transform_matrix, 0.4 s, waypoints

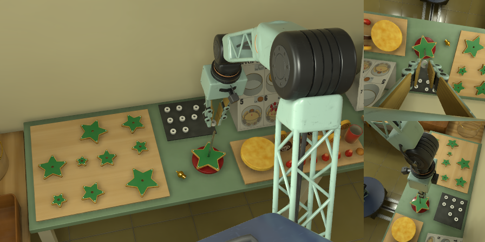R 740 -43 233, 3 0 -100, 0 100 0, 21. Base. Camera -92 374 1424, 57 -21 -80, -24 -97 8
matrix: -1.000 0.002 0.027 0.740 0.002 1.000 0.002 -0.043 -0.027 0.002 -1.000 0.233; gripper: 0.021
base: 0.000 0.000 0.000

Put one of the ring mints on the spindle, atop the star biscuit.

matrix: -1.000 0.000 0.005 0.717 0.000 1.000 0.003 -0.042 -0.005 0.003 -1.000 0.230; gripper: 0.018
